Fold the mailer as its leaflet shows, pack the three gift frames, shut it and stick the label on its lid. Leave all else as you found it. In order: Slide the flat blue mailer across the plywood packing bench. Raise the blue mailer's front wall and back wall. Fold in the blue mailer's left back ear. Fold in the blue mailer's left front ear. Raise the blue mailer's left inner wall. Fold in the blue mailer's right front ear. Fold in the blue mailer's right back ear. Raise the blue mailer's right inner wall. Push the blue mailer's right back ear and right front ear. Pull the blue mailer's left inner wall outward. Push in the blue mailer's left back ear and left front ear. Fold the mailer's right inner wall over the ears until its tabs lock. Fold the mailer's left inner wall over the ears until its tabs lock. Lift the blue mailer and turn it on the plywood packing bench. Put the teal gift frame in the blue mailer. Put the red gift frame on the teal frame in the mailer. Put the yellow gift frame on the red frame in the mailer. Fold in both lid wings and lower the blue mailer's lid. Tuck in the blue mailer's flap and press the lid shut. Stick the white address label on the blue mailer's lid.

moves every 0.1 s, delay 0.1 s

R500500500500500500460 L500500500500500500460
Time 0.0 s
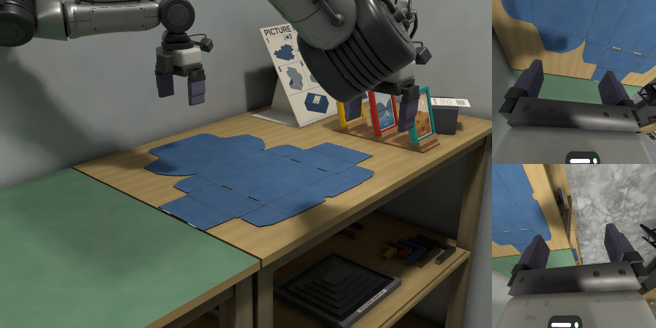C522 R558574483500600500572500430094e531526406 L465580551500600500571500430094e387528525

R497503497500498500460 L506509495500504500460
R491508493500494500460 L515524487500509500460
R484516486500489500500 L521534481500514500500
R479522480500484500460 L522535481500516500460
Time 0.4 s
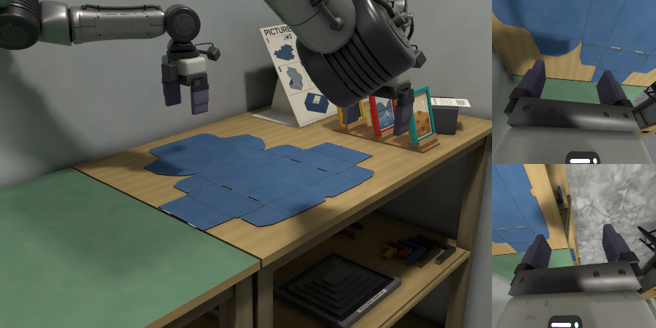C522 R554577480500600500577500436078e530529402 L470588547500600500563500422079e392531523

R475525478500482500460 L521533482500516500460
R474525478500481500460 L521533482500516500460
R474526478500482500460 L521534481500516499460
R474526478500482500460 L521534482500516499460
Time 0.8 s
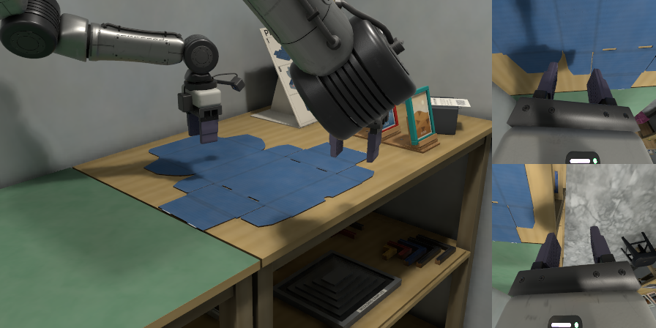C522 R543588471501600500591499459042e527534391 L479603539500600500543500410043e403534517

R474525478500481501460 L518529485501514500460
R475525478500481501467 L515522488501511500467
R475525478500482500500 L509513493500507500500
R473526478500482500500
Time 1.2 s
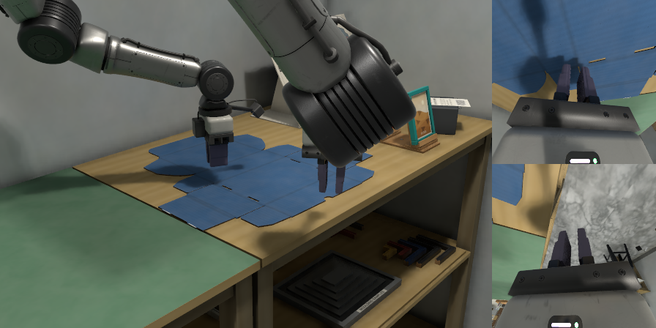C522 R534597463500600500598500482011e525537384 L485612534500600500528500404011e411535513

R474526478500482500500
R474526478500481500500
R478522481500484500500
R483517485500488500500
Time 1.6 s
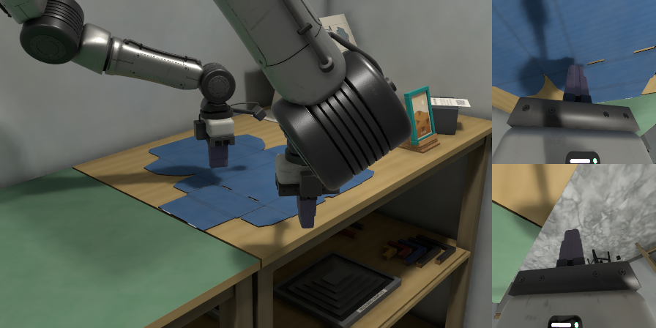C522 R522609453500600500599500512000e522539375 L485613534500600500526500404000e413535512

R489510492500492500500 L500500500
hold
hold
hold
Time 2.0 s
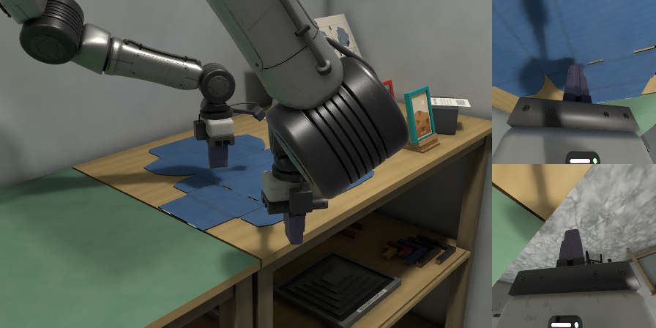C522 R519612451500600500598500519000e521540373 L485613534500600500527500404000e413535512

hold
B500500501
B503500509
R500500500 B509500523
B515500539
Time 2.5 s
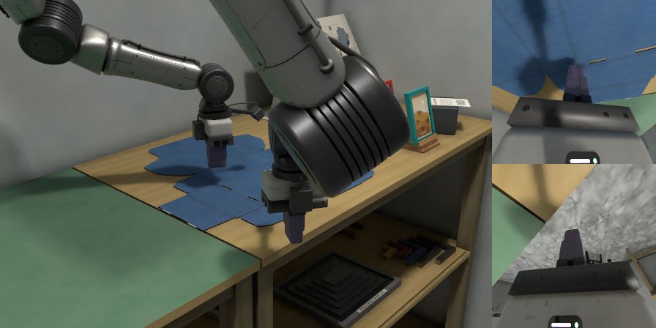C522 R519612454500600500598500521000e523540377 L482613536500600500529500404000e411535513

B521499552
B525498563
B528497570
B529496573
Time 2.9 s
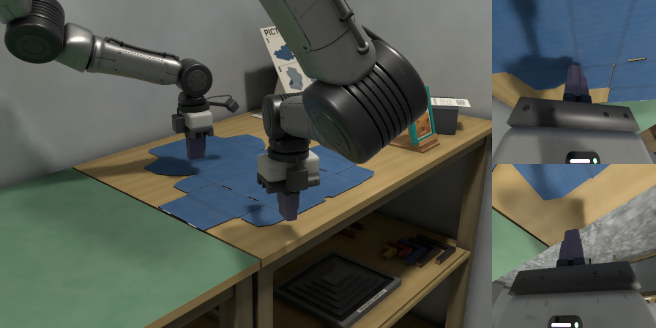C522 R517612478500600500592500538000e535540403 L467613552500600500546500411000e401535517

B528494573
B526493570
B523493563
B519493553
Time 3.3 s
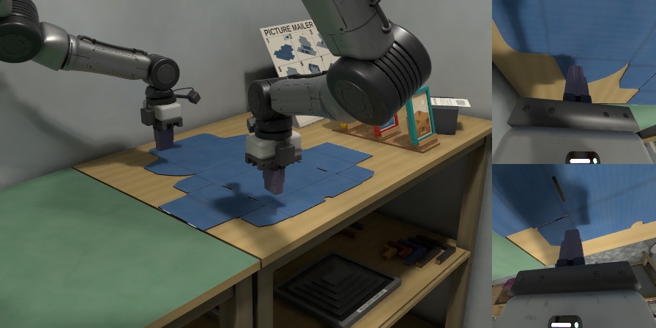C522 R511612503500600500583500556000e544540433 L447613566500600500563500422000e389535517

B514494540
B509496525
B503498510
hold
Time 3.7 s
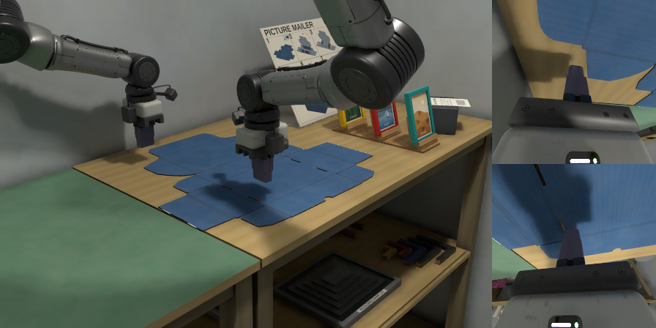C522 R508612513500600500578500563000e546540445 L439613569500600500569500428000e386535516

hold
hold
hold
hold
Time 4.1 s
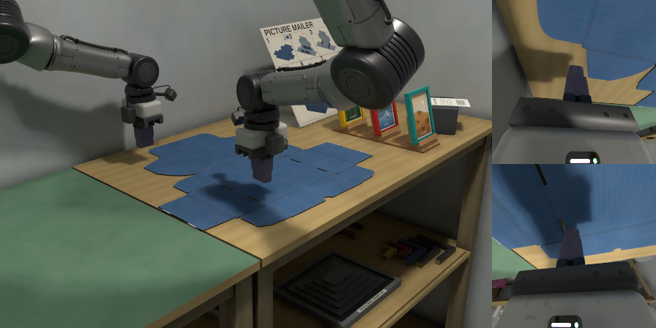C522 R508612512500600500578500563000e546540445 L439613569500600500569500428000e385535516

hold
hold
R498500503500497500500 L500512500
R495500505500493500500 L501521500
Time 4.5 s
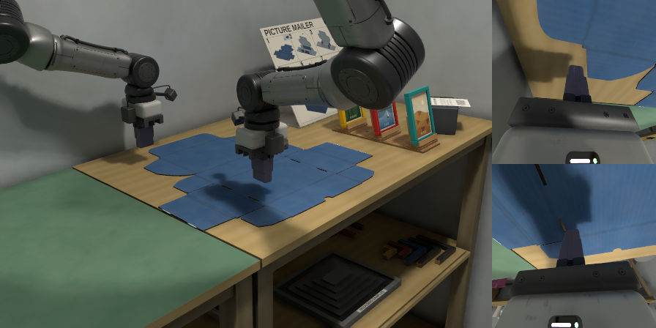C522 R508612513500600500577500564000e546540445 L439614569500600500569500428000e387535516

R492499509500489500500 L501517499
R489499512500486500500 L501505500501499500500
R488500513500485500500 L499500501
R489503511500486500500 L499500501500500500500
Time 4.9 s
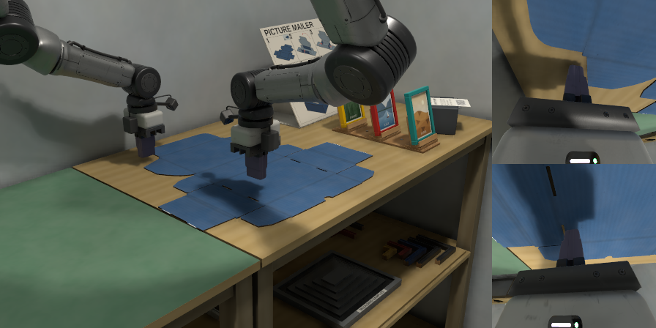C522 R504612517500600500564500577000e544539451 L439619569500600500570500428000e390535515

R491506509500488500500
R492509508500490500500
R495512505500494500500
R499514502
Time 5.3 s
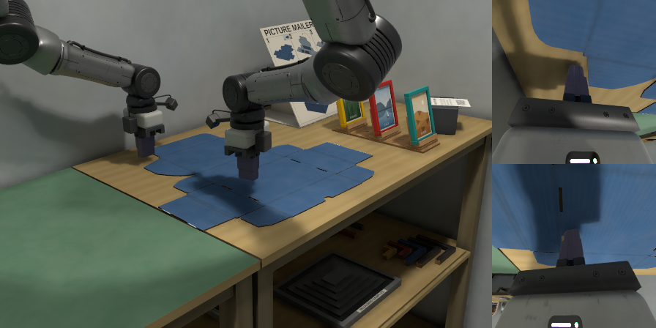C522 R500616521500600500552500585000e540540456 L439619569500600500569500428000e390535515

R501509500
hold
R500500500
hold
R500501499
R500505500 L500505500
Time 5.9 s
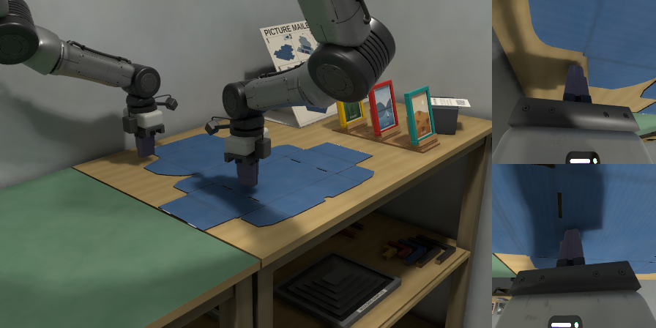C522 R501618521500600500552500586000e539540456 L439619569500600500569500428000e390535515

R500509500 L500509500
R500510500 L501510500
R500509500 L501509500
R500505500
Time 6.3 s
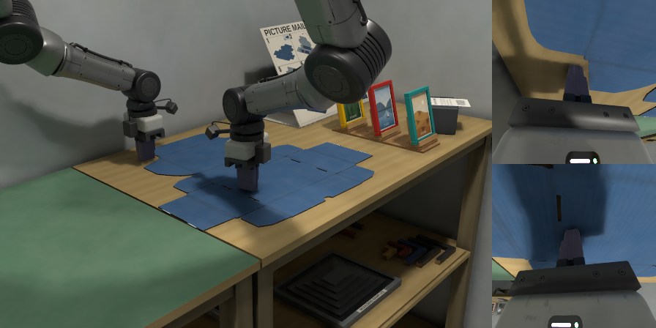C522 R501621520500600500552500586000e538541456 L439622569500600500569500428000e393535515

hold
hold
L503503498
R500504499 L508502496
R504504494500501500500 L516502489500501500500
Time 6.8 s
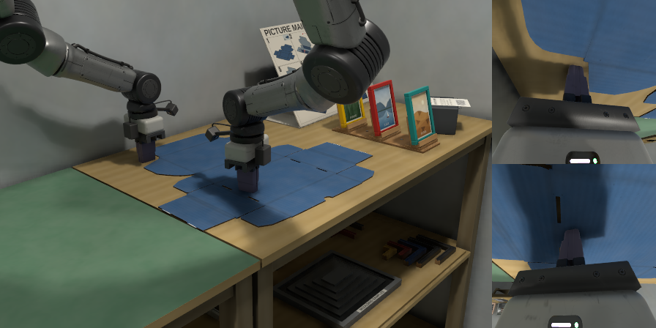C522 R501622521500600500552500586000e538541456 L439622569500600500569500428000e393535515

R509504487 L524502482500503500500
R515504476499502500500 L526502477500503500500
R519504469499503500500 L529502473499503499500
R521504468500504500500 L526502474499503499500
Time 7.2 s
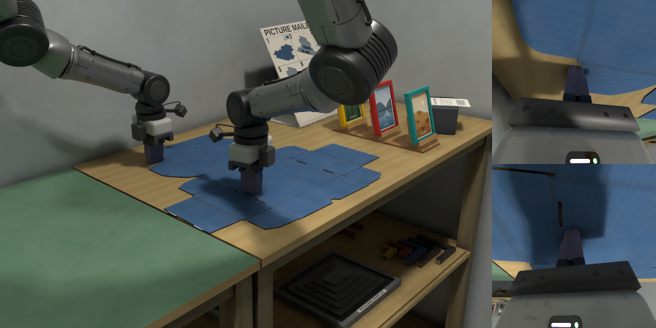C522 R503621517500600500553500585000e541541452 L446622564499600501568501426000e396536513

R520504469500504500500 L524502476499504499500
R520504467499504500500 L525502475499504499500
R499500500500500500510 L494501504500499500500
R500501499500500500505
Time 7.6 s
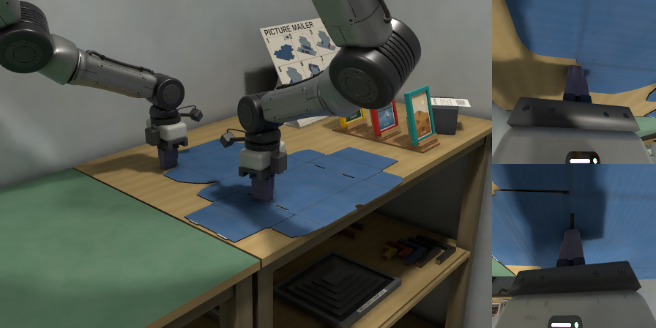C522 R508621510500600500556500583000e546540446 L455622556499600501564501423000e399538510

R500500501
R499500502 L498501501
hold
hold
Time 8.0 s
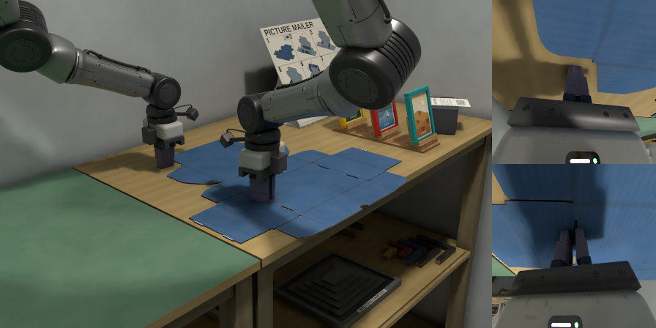C522 R508622509500600500556500583009e546540446 L452622559500600501566501425000e398538511

hold
R500492500 L499493500
R499484498 L500485497
R498480491500499500500 L501480487500498500500
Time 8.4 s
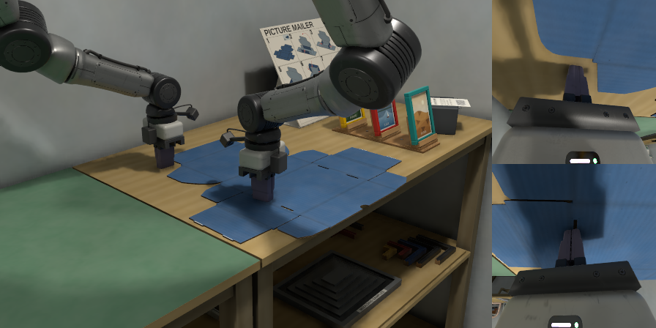C522 R508619509500600500556500583000e547539445 L452620558499600501566501425000e395538511

R496482482500498500500 L503481473499497500500
R495490475500497500500 L503487461499497500500
R494500475 L503495456500497500500
R495510481500499500500 L503502456500497499500
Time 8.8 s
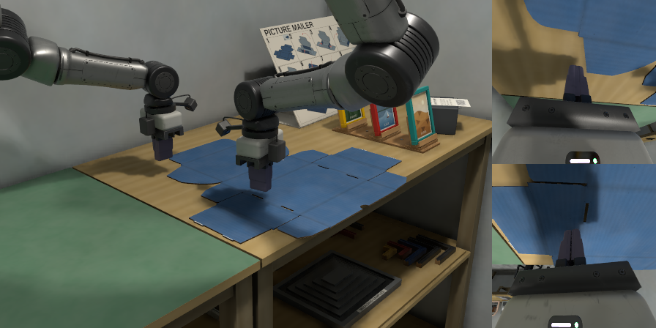C522 R507613503500600500553500585000e551538441 L453614549499600500568501427000e388541507

R497516487500499500500 L503508462
R498513494 L502513477499499500500
L501515491
L501510499
